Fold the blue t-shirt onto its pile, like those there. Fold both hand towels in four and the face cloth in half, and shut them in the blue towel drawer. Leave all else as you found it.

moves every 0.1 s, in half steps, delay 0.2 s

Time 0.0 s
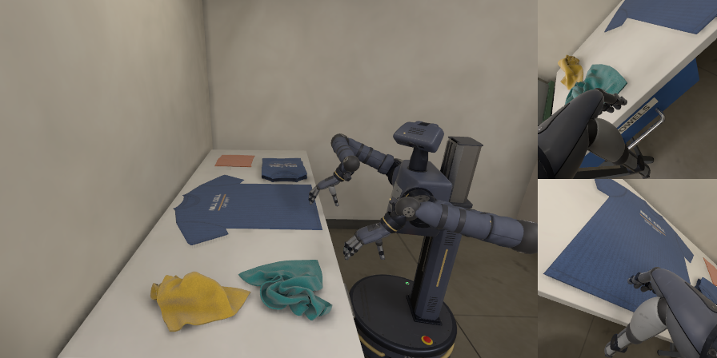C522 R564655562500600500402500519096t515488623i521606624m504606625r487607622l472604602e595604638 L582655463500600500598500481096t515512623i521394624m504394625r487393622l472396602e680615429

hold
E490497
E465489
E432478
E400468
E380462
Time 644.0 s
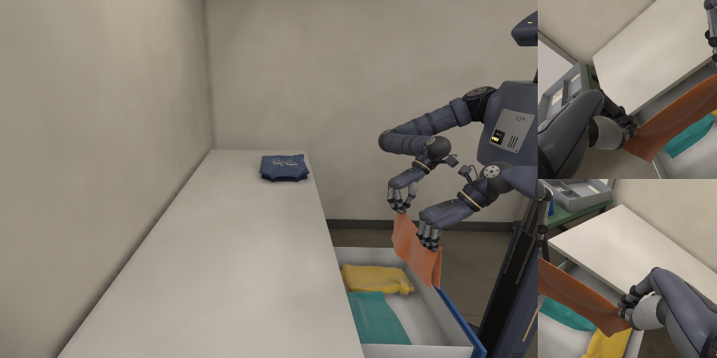C522 R606611462501599485400500494000t515540624i522551626m506552625r487547622l473549610e626579552 L605611417501600505600500491000t515459625i522448626m502450625r487453622l472451610e667547342

hold
hold
hold
hold
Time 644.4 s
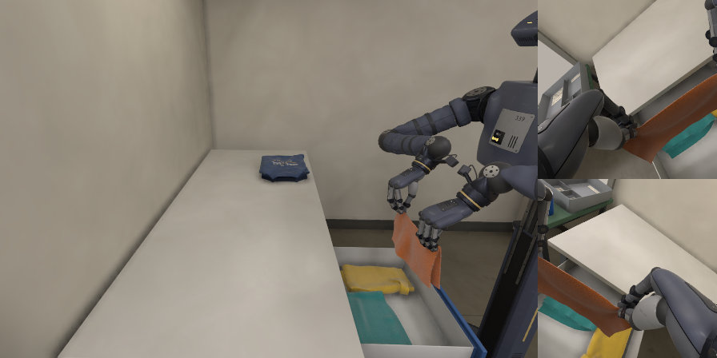C522 R606611463501599485400500494000t515540624i522551626m506552625r487547622l473549610e626579552 L605611417501600505600500490000t515459625i522448626m502450625r487453622l472451610e667547342

B500500500
hold
hold
hold
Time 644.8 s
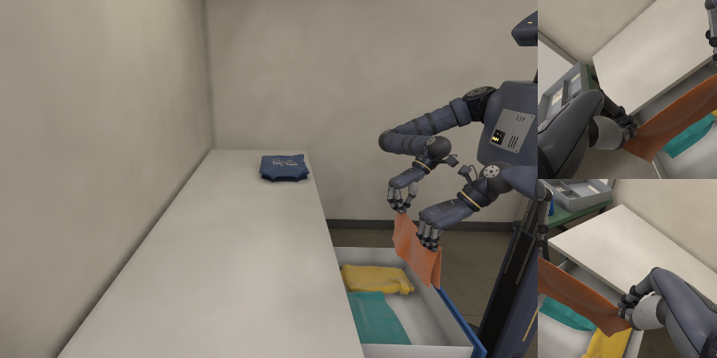C522 R606611463501599485400500494000t515540624i522551626m506552625r487547622l473549610e626579552 L605611417501600505600500490000t515459625i522448626m502450625r487453622l472451610e667547342

hold
hold
hold
hold
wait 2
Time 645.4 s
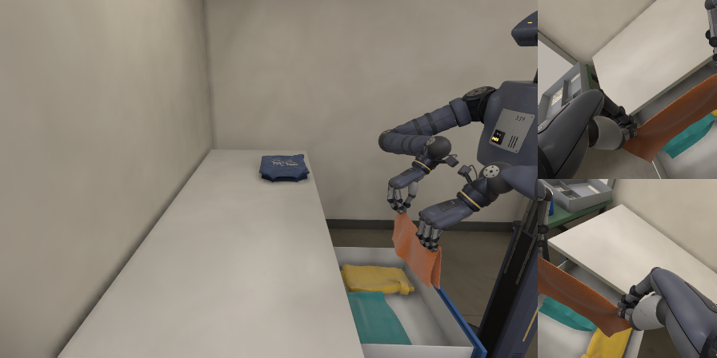C522 R606611463501599485400500494000t515540624i522551626m506552625r487547622l473549610e626579552 L605611417501600505600500490000t515459625i522448626m502450625r487453622l472451610e667547342

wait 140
R511508498501500496500 L509508498500500498500
R519516498499500494500 L519516498499500494500
R525520497500500492500 L526522495500500490500
R529520496500500490500 L528522496500500490500
R534524495500500490500 L531524497500502490500
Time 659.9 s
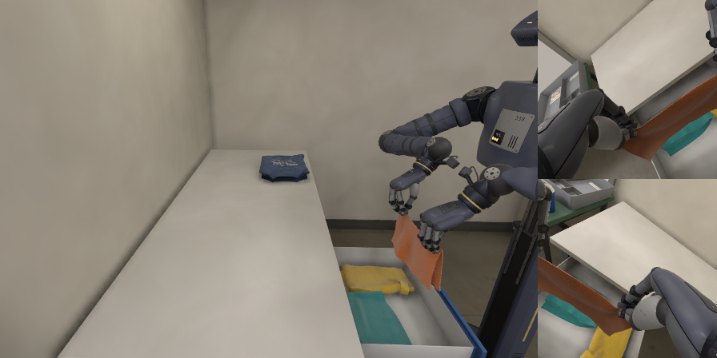C522 R609614463504599484400503494000t515540624i522551626m506552625r487547622l473549610e627581551 L608613417504600505599497490000t515459625i522448626m502450625r487453622l472451610e668547342

R534526495498502489500 L534528495498502489500
R538526496499502487500 L538528494499500487500
R540528494501500486500 L540528494501500488500
R544530495501500486500e511518494 L542530493501500488500
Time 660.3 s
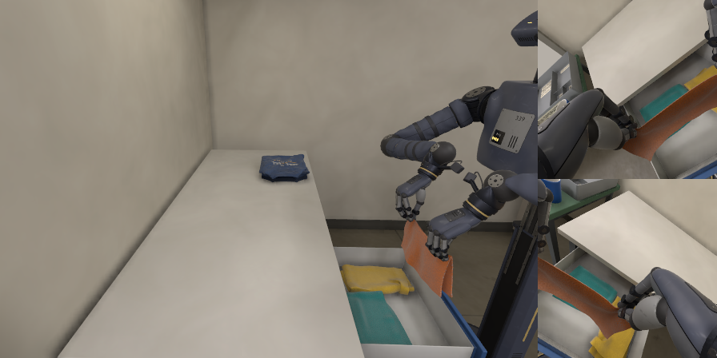C522 R615618462510598484401509495000t515540624i522551626m506552625r487547622l473549610e629584550 L614618416511599505599490489000t515459625i522448626m502450625r487453622l472451610e670548341

R546532494499500487500e513518497 L546532494499500487500
R553532493499500485500 L551534493499500485500
R555532493499500485500 L555534491499500485500
R561534493499500485500 L561534491499500484500
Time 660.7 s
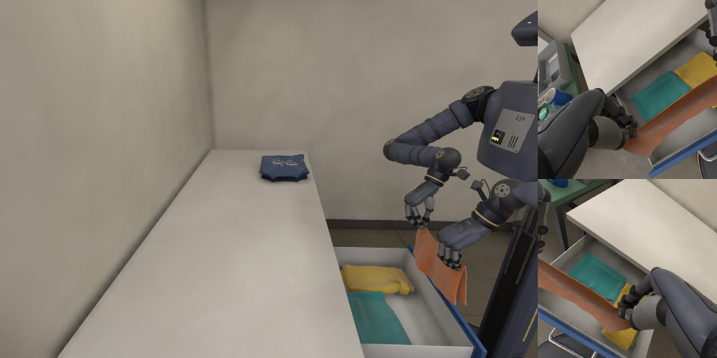C522 R626626460521596484402520495000t515540624i522551626m506552625r487547622l473549610e633590548 L625626414521598504597480490000t515459624i522448626m502450625r487453622l472451610e674549340

R563534491499500485500 L563532491499500484500
R563532491499500485500 L563532491499500485500
R559532492501498486500e520522492 L559532492499500487500
R552530497501500488500e515518495 L550530494500500490500
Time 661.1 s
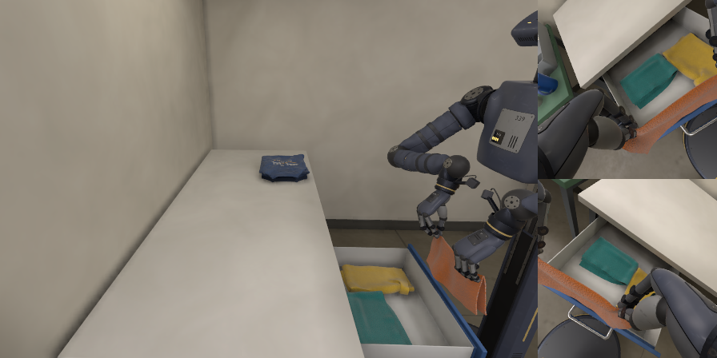C522 R640633458531593483405531495000t515540624i522551626m506552625r487547622l473549610e638597546 L638633412532595504594468490000t515459624i522448626m502450625r487453622l472451610e679550339

R543528499500500492500 L544528497500500492500
R537526500499500494500 L537526500500500492500
R533524499499500494500 L535524499499500494500
R529522500499500494500 L529522498499500496500
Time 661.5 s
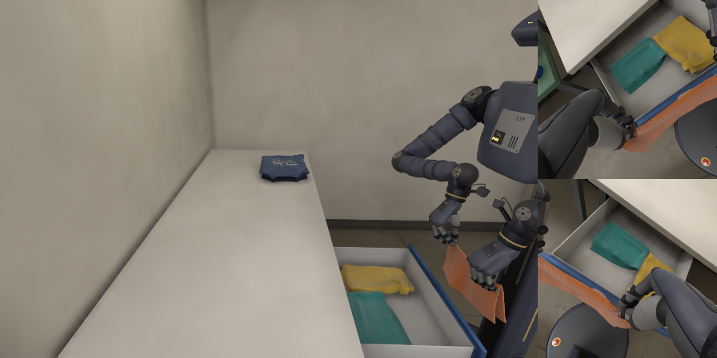C522 R651639457538591483408538495000t515540624i522551626m506552625r487547622l473549610e642601545 L649639411539592504592462490000t515459624i522448626m502450625r487453622l472451610e681551339

R525520499 L525522499499500496500
R518520500500500498500 L518522500
R512520501500500498500 L513520499500500498500e491502502
R506520501 L506518499
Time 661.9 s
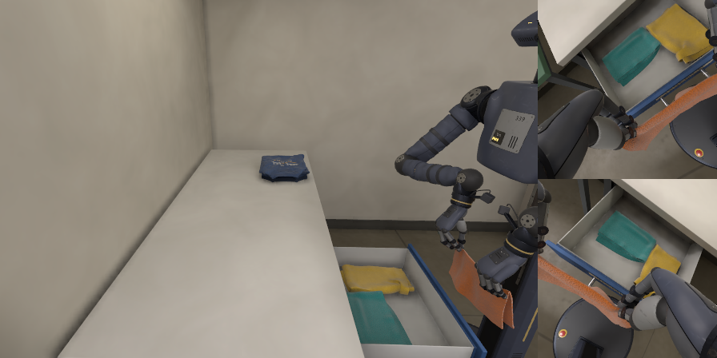C522 R657644457541589483409541495000t515540624i522551626m506552625r487547622l473549610e645603545 L655644411542591504591459490000t515459624i522448626m502450625r487453622l472451610e681553339

R504520501 L502518500
R502520500 L502520500
R502518500 L502518500
R502516500 L502518500
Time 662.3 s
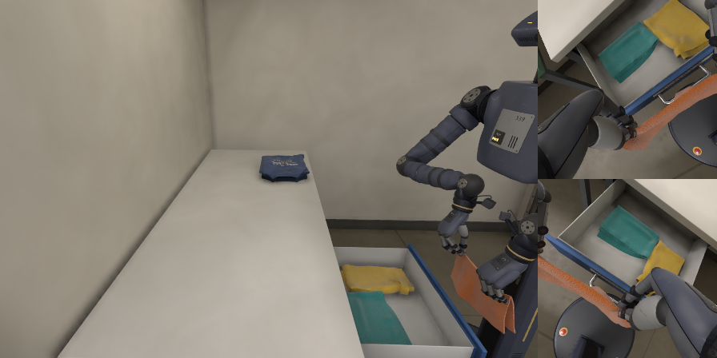C522 R658648457542589483409542495000t515540624i522551626m506552625r487547622l473549610e647604546 L656648411542591504590458490000t515459624i522448626m502450625r487453622l472451610e679553339

R500516500 L500516500
R500516500 L500514500
R500514502 L500514498
R500512500e497496503 L500514498
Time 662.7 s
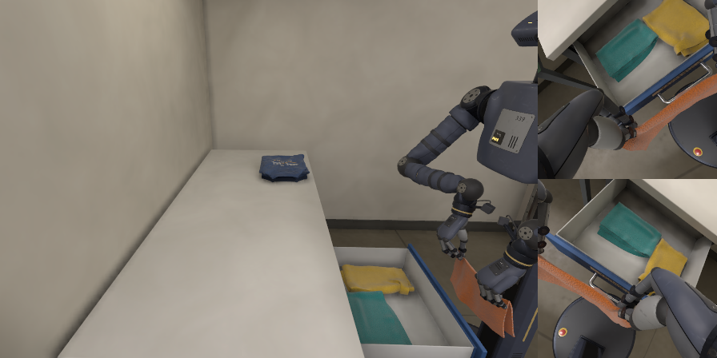C522 R658652457542589483409542495000t515540624i522551626m506552625r487547622l473549610e648605546 L657652411542591504590458490000t515459624i522448626m502450625r487453622l472451610e678556340

R500510500 L500510500
L500506500
hold
hold
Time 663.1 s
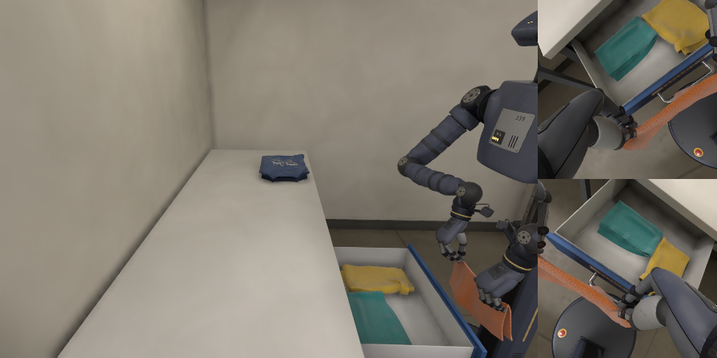C522 R658654457542589483409542495000t515540624i522551626m506552625r487547622l473549610e648605547 L657654411542591504590458490000t515459624i522448626m502450625r487453622l472451610e677557341

hold
hold
hold
hold
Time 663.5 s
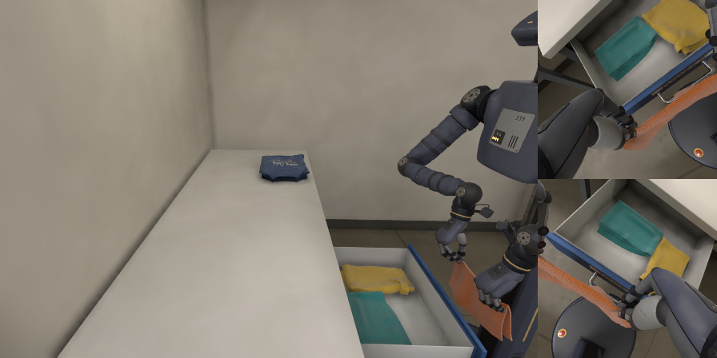C522 R658654457542589483409542495000t515540624i522551626m506552625r487547622l473549610e648605547 L657655411542591504590458490000t515459624i522448626m502450625r487453622l472451610e677557341

hold
hold
hold
hold
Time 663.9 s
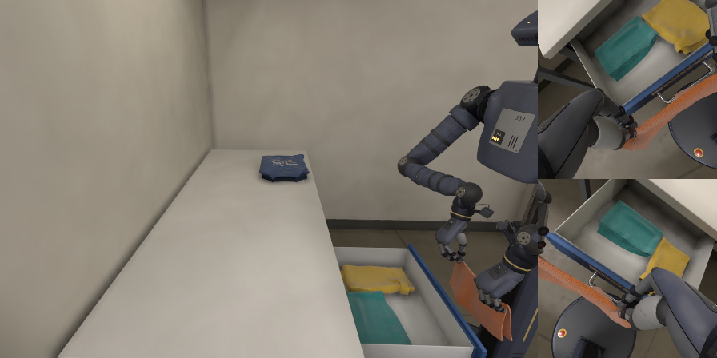C522 R658654457542589483409542495000t515540624i522551626m506552625r487547622l473549610e648605547 L657655411542591504590458490000t515459624i522448626m502450625r487453622l472451610e677557341

hold
hold
R496506501 L496506501
R491512502 L492512500
R487516501 L487514501
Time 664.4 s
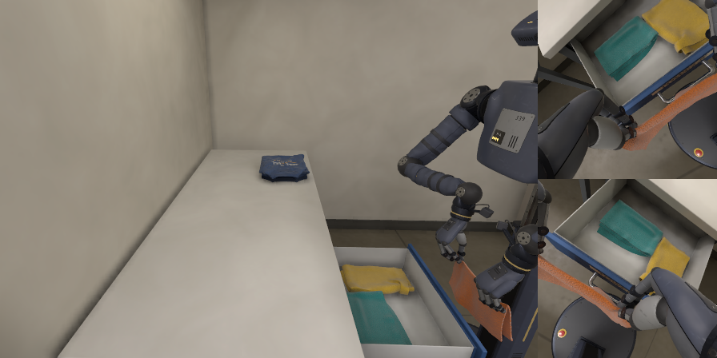C522 R658654457542589483409542495000t515540624i522551626m506552625r487547622l473549610e648605547 L657655411542591504590458490000t515459624i522448626m502450625r487453622l472451610e676557341

R485516501 L485514501
R483518502 L484516501498502500500
R483518502498498500500 L484518501
R481520502 L480518500
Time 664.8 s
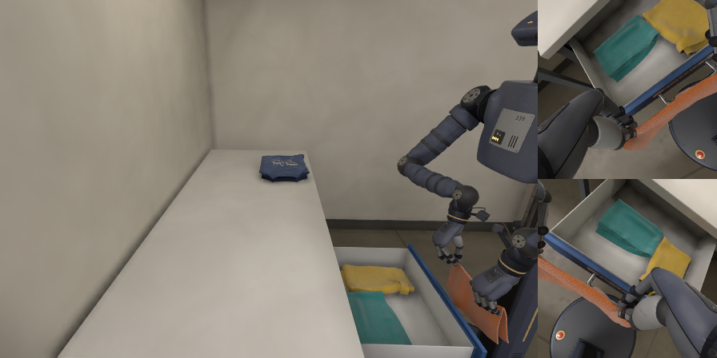C522 R655658457542589483409542495000t515540624i522551626m506552625r487547622l473549610e648605547 L654658411542590504590458490000t515459624i522448626m502450625r487453622l472451610e674559342

R479520502 L479518502
R475520503 L475518501
R475518503 L475520501
R473518502500500498500 L473520500500498498500
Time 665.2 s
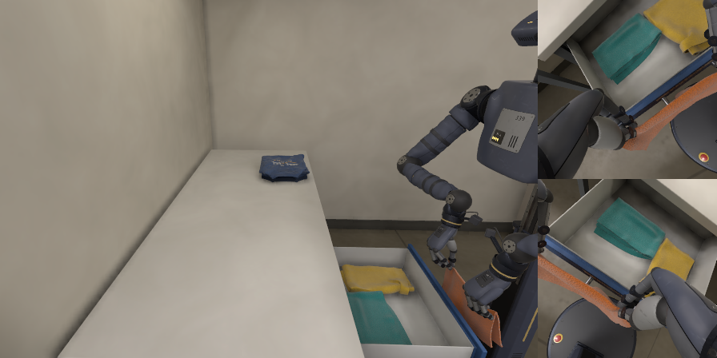C522 R651662457542589483409542494000t515540624i522551626m506552625r487547622l473549610e648604548 L650662412543590503590458489000t515459624i522448626m502450625r487453622l472451610e670562344

R471518502 L471518502
R467518501e488492497 L467518501498500498500
R467520501498500498500e488492497 L465520501
R465524501e490494498 L465522501500500498500
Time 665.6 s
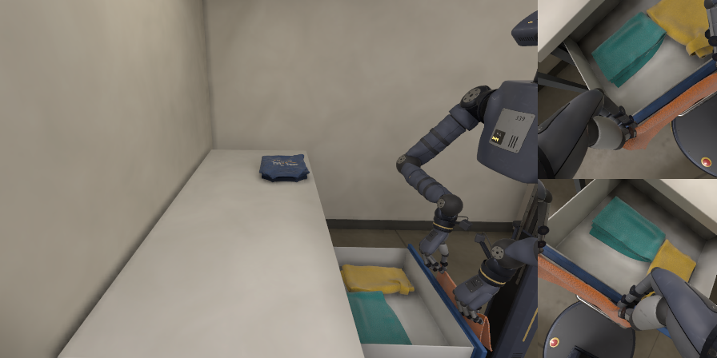C522 R645666458543589483410543494000t515540624i522551626m506552625r487547622l473549610e646603548 L643666412544590504590457490000t515459624i522448626m502450625r487453622l472451610e666564347

R465524503500500498500 L465524501500500498500
R465526503501500496500 L465526501498500498500
R465528503 L463528502498500498500
R465530503498500498500 L465530503501500496500
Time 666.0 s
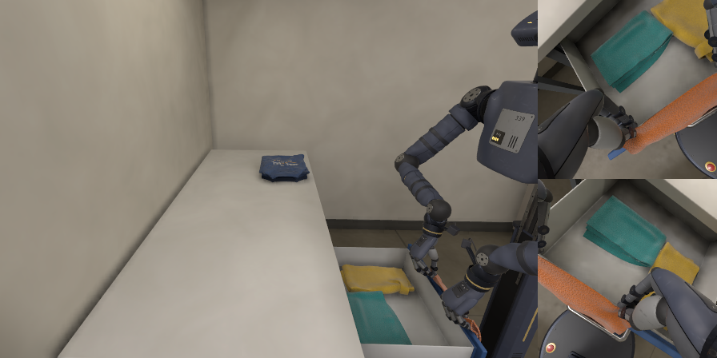C522 R638671458545588483411545494000t515540624i522551626m506552625r487547622l473549610e644602547 L636671412545589503589455490000t515459624i522448626m502450625r487453622l472451610e660567350

R465530501499500496500 L465530501501500496500e468510524
R467530501 L469530500
R471530502 L471530500498500500500
R475530501500500498500 L475532501498500498500
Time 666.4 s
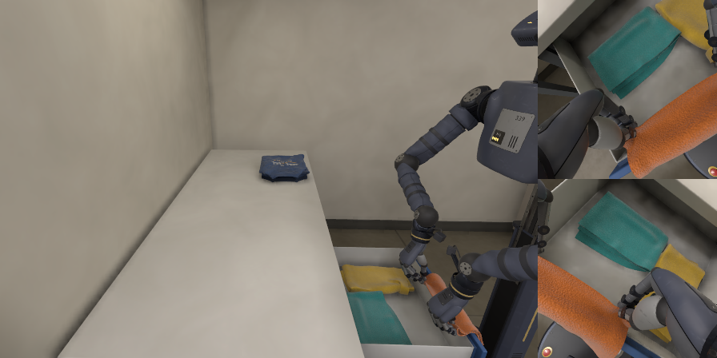C522 R630678458548586483412547494000t515540624i522551626m506552625r487547622l473549610e644602544 L628678412548588503588453490000t515459624i522448626m502450625r487453622l472451610e654570355

R477530501 L475530501
R475528501 L477528501
R477526501 L477526501500500498500
R477522501500500498500 L478524499
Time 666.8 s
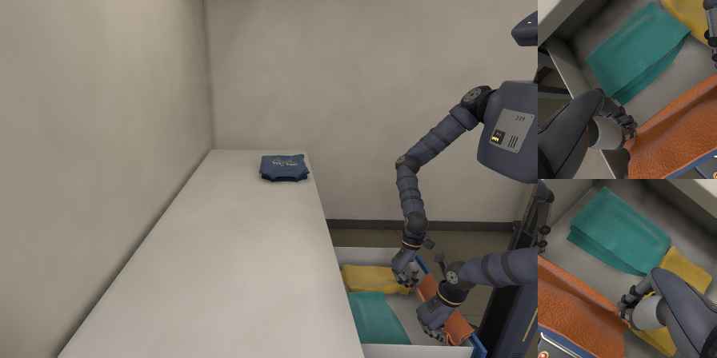C522 R625685458549586483413548494000t515540624i522551626m506552625r487547622l473549610e644603541 L623684412549587503587452490000t515459624i522448626m502450625r487453622l472451610e650574360

R479522502 L478522499
R479520502 L480520500498500498500
R481518502498500498500 L481516502
R481514502 L481514502
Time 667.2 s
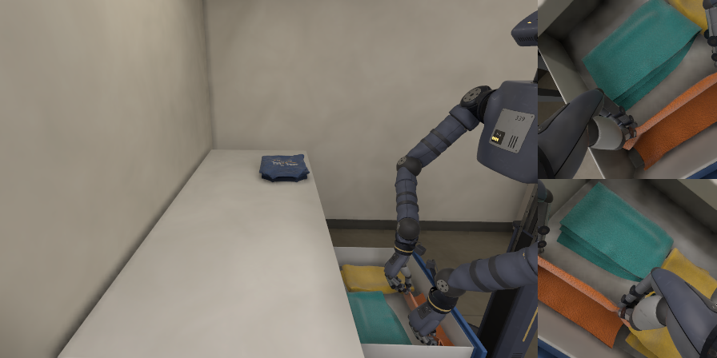C522 R620690458550585483413549494000t515540624i522551626m506552625r487547622l473549610e643603537 L618690413550587503586451490000t515459624i522448626m502450625r487453622l472451610e647576365

R479510502 L482512500
R482510500e491494486 L480510500
R482510500 L482508500e486502515
R481508502 L482508500
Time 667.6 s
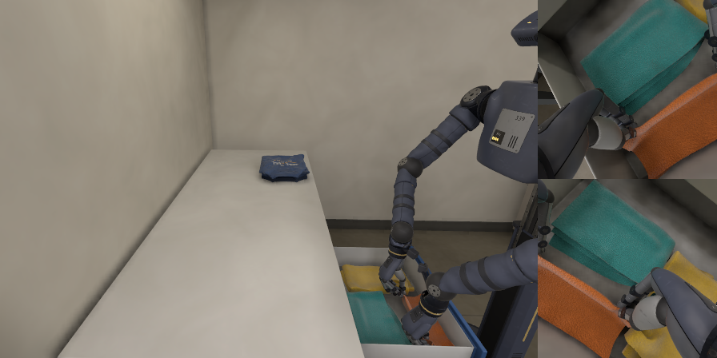C522 R616693458551584482414550494000t515540624i522551626m506552625r487547622l473549610e642602534 L614693413551586503586450490000t515459624i522448626m502450625r487453622l472451610e644578368

R483506503 L481506502
R484504501 L484504501
R485504501 L485504501
R485502501 L485504501
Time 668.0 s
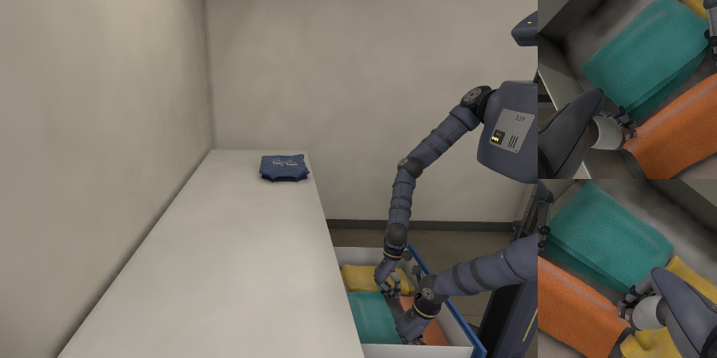C522 R612694459551584482414550494000t515540624i522551626m506552625r487547622l473549610e642602531 L610694413551586503586450490000t515459624i522448626m502450625r487453622l472451610e642579371

R487502501 L488502499
L492500498
L498500500
R500500500
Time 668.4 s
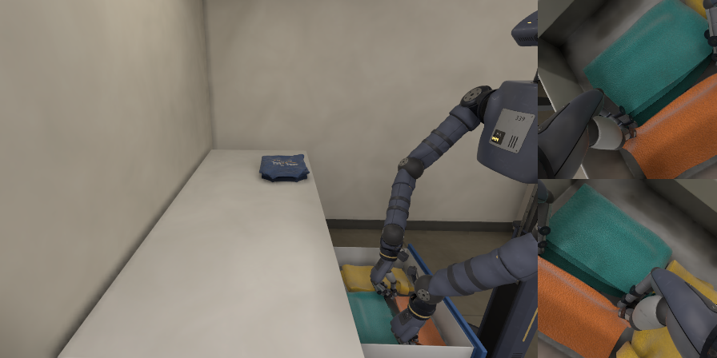C522 R609695459551584482414550494000t515540624i522551626m506552625r487547622l473549610e641601530 L608695413551586503586450490000t515459624i522448626m502450625r487453622l472451610e642580373

hold
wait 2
R493500503502502500500 L494502501
R487502503 L487502501
R483502502 L484504501502500500500
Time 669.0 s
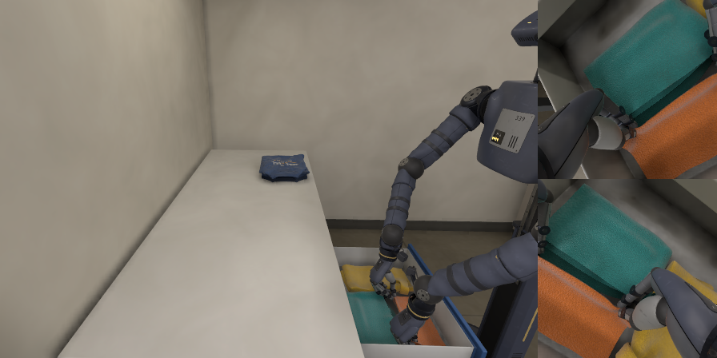C522 R609695459550585482414550494000t515540624i522551626m506552625r487547622l473549610e641601529 L607695413551586503586450490000t515459624i522448626m502450625r487453622l472451610e641580373

R485504501 L486504499
L492502498
hold
hold
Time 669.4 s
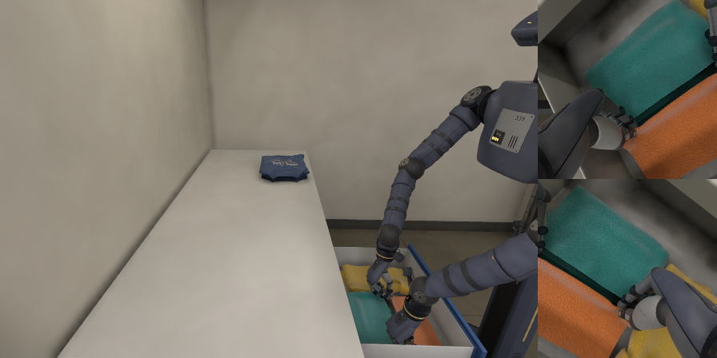C522 R606696459550585483414550495000t515540624i522551626m506552625r487547622l473549610e641601527 L604696413550586504586450489000t515459624i522448626m502450625r487453622l472451610e641581375

hold
R500500502500500502500t506539477i496475487m499489495r500502500l499502500 L500500500498500500500t506460476i496525487m502510494r500498500l500499500
R498500502t503520490i498491495m499500498r500509501l498510501 Lt502480490i498509495m501499498r500492500l499495500
R498498502t501495499i499511500m499512500r499516501l498517501 Lt500507499i499491499m502487500r499482500l499484500
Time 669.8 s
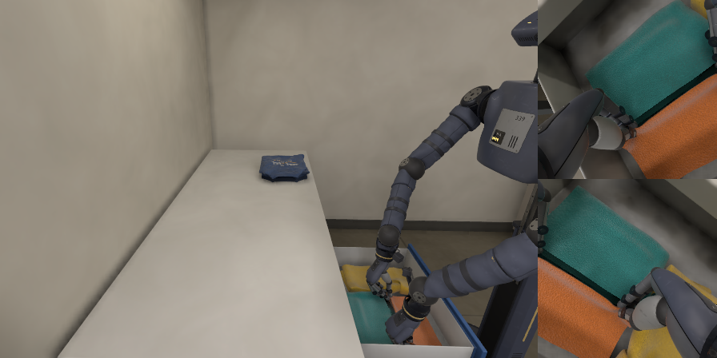C522 R606696459550585483413550495000t515540624i522551626m505552625r487547622l473549610e641601527 L604696413550586504586450490000t515459624i522448626m502450625r487453622l472451610e641581375

R498498502t500485500i499516500m501514500r500521501l500516500 L498498500t500517500i499484500m502484501r499482500l500484500
R497498503t501483501i500517499m500516501r500513500 L496498501t500520501i498485499m502484501r501491499l500488500
R495496503i500510499m500508501r501507499l501506499 L495498503t500514501i499490499m501491500r501493500l500492500
R494496501t500496500i500503499l501504499 L493496503t500504500i500498499m501497500l501495500
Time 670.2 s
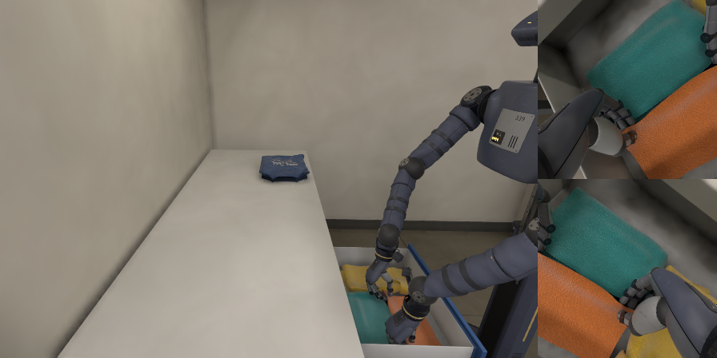C522 R605696459549585483413549495022t515529624i521566626m504565624r487567623l472566610e641601528 L604696413551586503586450490023t515471624i521433626m504434625r487435621l472434610e640581375

R494496501i500499500 L492494500t500499500m500499500
R494496501500500502500t500501500 L491494502500500502500r500499500
R491494502499500504500l500501500 L491494502499500504500m499500500
R489492502499500504500 L489494502501500506500m500501500
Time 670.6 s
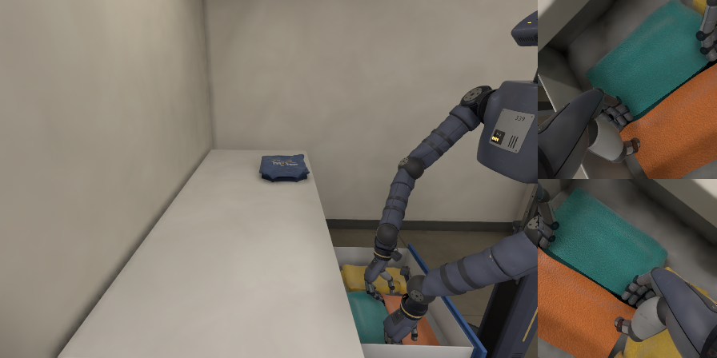C522 R604695460549585482413549495030t515525624i521569625m504569625r488569622l473570609e640600528 L602695413550586503586450490029t515475624i521431625m504431625r488431622l473429610e640581375

R489490502499500504500 L487490501
R487486501501500504500m500499500 L487486501501500504500
R487480503501500506500 L488480499499500506500
R489470504501500506500 L490472500501500506500e495476485
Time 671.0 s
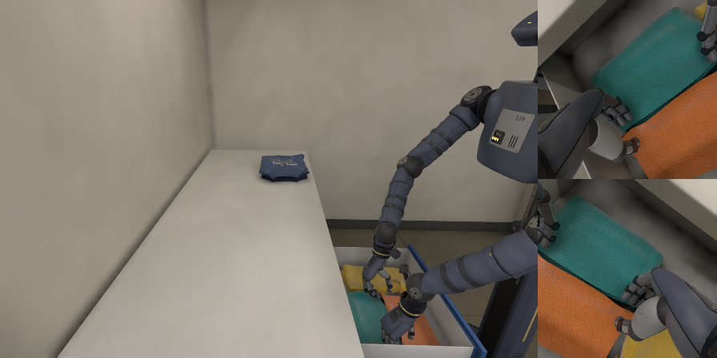C522 R601693460546587482411546495029t515525624i521569625m504569625r488569622l472571609e639600529 L599693414547588503588454490028t515475624i521431625m504432625r488431622l473429610e640579375

R493462503500500508500 L494462501500500508500
R498452502500500510500e486486536 L496450501500500510500
R502444502499500512500e487484540 L502444500499500512500
R506438501501500516500e491484541 L508440502501500516500
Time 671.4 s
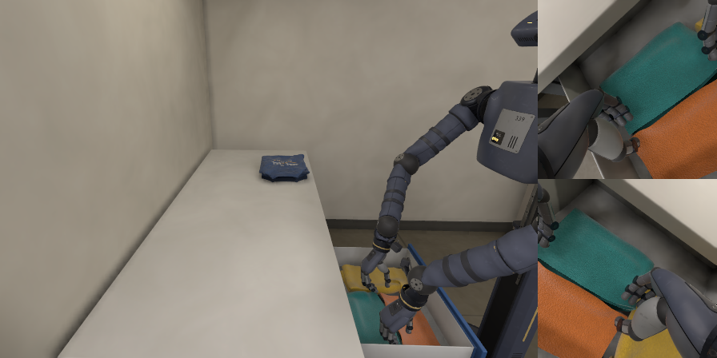C522 R599686461541589483409541495029t515525624i521569625m504568625r488569622l472571609e638598534 L598686414542591503590458490028t515475624i521431625m504432625r488431622l473429610e639575372

R512440501500500518500 L512438501502500519500
R516442501500500518500 L516442499503500517500
R518446500501500516500 L518446500501500516500
R518454500501500515500 L518456500501500516500
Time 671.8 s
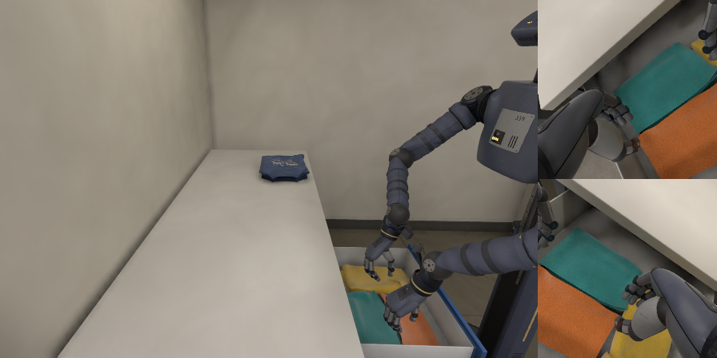C522 R601672461528594483404528495029t515525624i521569625m504568625r488569622l472571609e636595544 L599672414529596504595471490028t515475624i521431625m504432625r488431622l473429610e647568360

R516466501501500513500 L516466499501500515500
R510482500500498508500 L510482500
hold
R500502500500500500500
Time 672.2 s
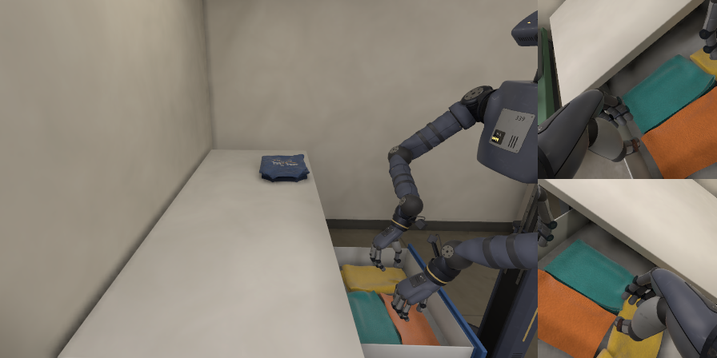C522 R604664461519597483402518495029t515525624i521569625m504568625r488569622l472571609e637595548 L602664414519598504598481490028t515475624i521431625m504432625r488431622l473429610e653566354

hold
R500500500
hold
hold
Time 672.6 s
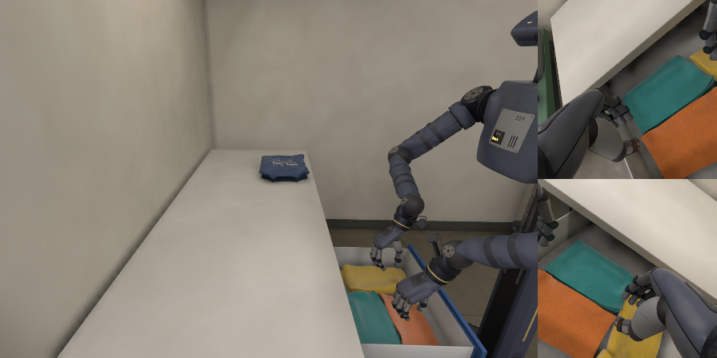C522 R604665461519597483402518495029t515525624i521569625m504568625r488569622l472571609e637595548 L602665414520598504598481490028t515475624i521431625m504432625r488431622l473429610e653566354

L502500500
hold
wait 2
R506492510502500502500 L514492501499498504500
R512484519503500507500e498492520 L530484502498498508500
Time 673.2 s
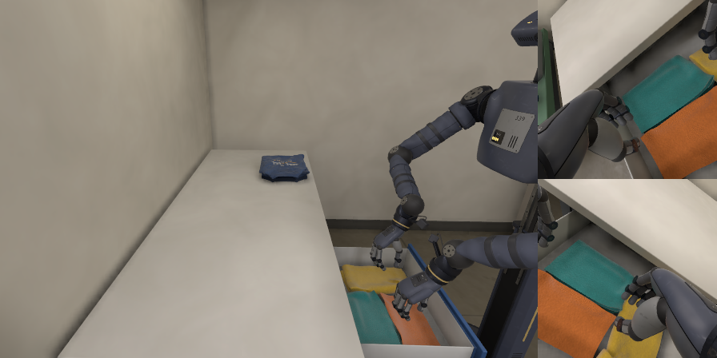C522 R604664461519597483402518495029t515525624i521569625m504568625r488569622l472571609e637595548 L602665414520598504598481490028t515475624i521431625m504432625r488431622l473429610e653566354

R517480526504502509500 L540478503497496512500
R518478530504502509500 L544476505495496513500
R519480535504500509500 L548476506497496514500
R520478539504500511500 L552480505497496516500
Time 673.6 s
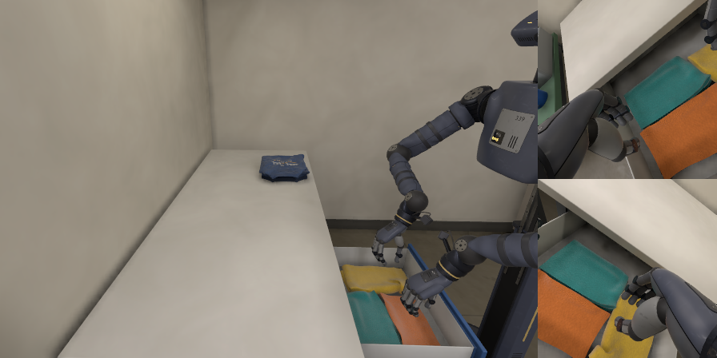C522 R606661465514598485401514496029t515525624i521569625m504568625r488569622l472571609e637594551 L608661414513599503599487492028t515475624i521431625m504432625r488431622l473429610e658566351

R523478544504502511500 L556482506496496518500e534506487
R524478550504502511500 L560484507498496520500e531506488
R525478554506502511500 L564490506500498520500
R526478561506504511500e520488549 L571498505499498522500
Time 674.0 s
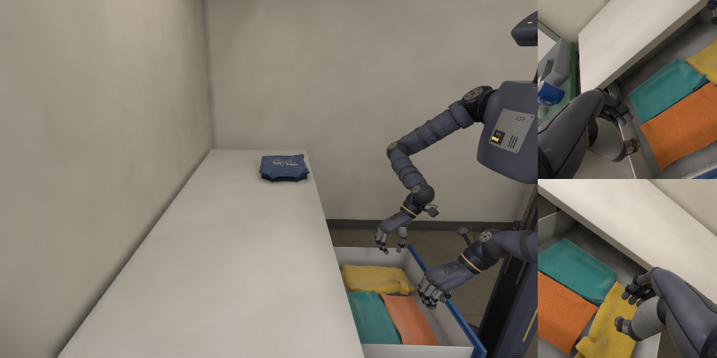C522 R611656476505599488400504498029t515525624i521569625m504568625r488569622l472571609e640593562 L621656416498600500600502496028t515475624i521431625m504432625r488431622l473429610e667567347

R528480567504504511500e525482556 L579504505501500525500
R531480576505504513500e531480564 L585510506500500527500
R533480585505506513500e538478570 L589514507502500531500
R532482589504506511500 L591518507501500533500
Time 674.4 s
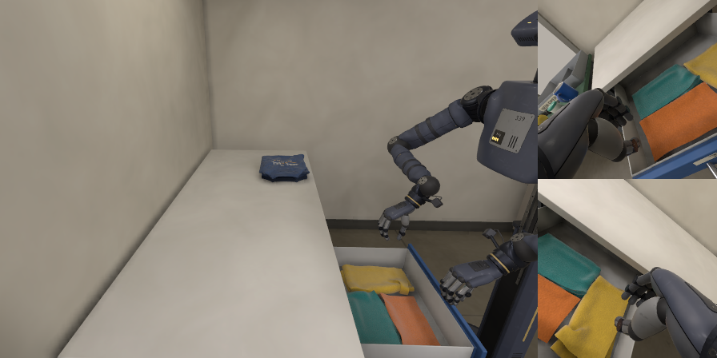C522 R616651491495600492400495500029t515525624i521569625m504568625r488569622l472571609e646589574 L636656416480598500598520496028t515475624i521431625m504432625r488431622l473429610e676572346

R530484588504504509500 L581524505502500531500
R529486586506502510500 L568528506500500529500
R526488581504502509500e546458561 L554532505500500529500
R527492575503502507500 L540536505500500529500
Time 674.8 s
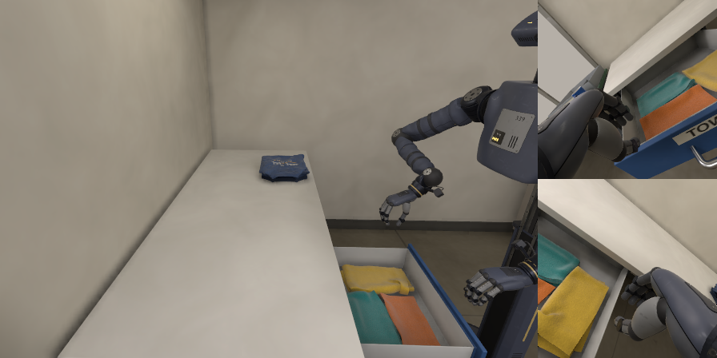C522 R623647510486599495401487503029t515525624i521569625m504568625r488569622l472571609e657583590 L652660418458591501591542497028t515475624i521431625m504432625r488431622l473429610e684583350

R523492573505502505500 L532544503500500527500e512554541
R524492569505500505500 L528550502501500525500
R520492561503500505500 L522550503501500523500
R517496553501500504500 L516548503500500518500
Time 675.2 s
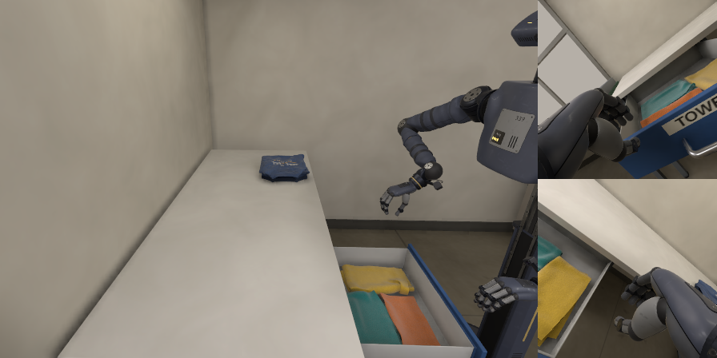C522 R628645526482598498402482504029t515525624i521569625m504568625r488569622l472571609e667573601 L659669419440580502580560497028t515475624i521431625m504432625r488431622l473429610e687594359

R515498544501500504500 L508542502499500514500
R512500537503500503500 L503538503500500510500
R510500531503500503500 L500532502500500508500
R508500528 L498530502500500508500
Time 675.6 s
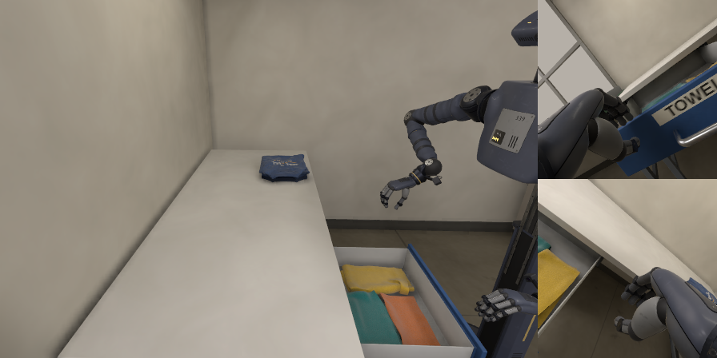C522 R631644536479598500402479503029t515525624i521569625m504568625r488569622l472571609e675566607 L661678419431572503572569497028t515475624i521431625m504432625r488431622l473429610e691603367

R507500524502502502500 L496526501500500508500
R506500520 L493524503501500506500
R504500517500500502500 L492522500499500504500
R503500515 L492520500
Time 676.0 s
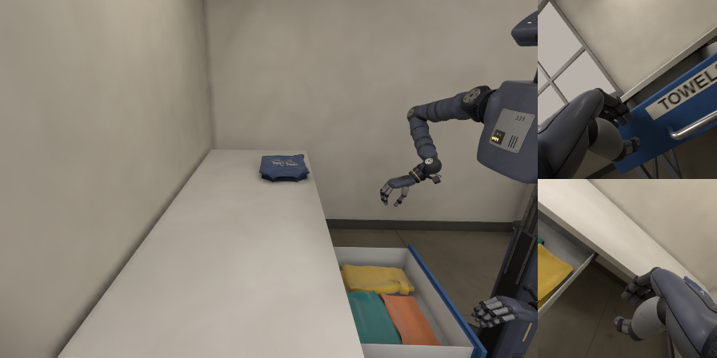C522 R633644541477597501403477504029t515525624i521569625m504568625r488569622l472571609e678562609 L660683420427568503568573498028t515475624i521431625m504432625r488431622l473429610e692607373

R504500509502500502500 L491516502500500502500
R503500507 L489514502
hold
hold
